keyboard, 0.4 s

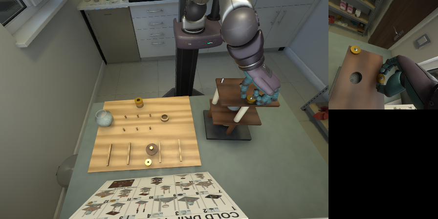R 266 384 309, -2 100 0, 90 1 -45, 33, tips 15 23 124, 24 70 125, 6 71 125, -10 40 66, -22 39 60. Base. Camera 662, -4 82 58, 100 5 0

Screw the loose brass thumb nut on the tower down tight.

> a1 f4 s1 q29 x1
